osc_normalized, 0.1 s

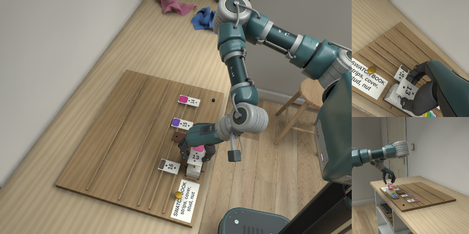R 411 28 103, 0 -1 -100, 100 -7 0, 35, tips 15 22 124, 24 72 125, 6 72 125, -10 43 56, -22 41 51. Base. Camera 442 506 815, 6 -65 -75, -98 -17 7

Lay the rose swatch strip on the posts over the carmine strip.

[-0.001, -0.001, -0.013, -0.002, 0.001, -0.007, 0.58, 0.000, 0.000, 0.000, 0.000, 0.000, 0.000, 0.000, 0.000, 0.000, 0.000, 0.000, 0.000, 0.000, 0.000, 0.000, 0.000, 0.000, 0.000]
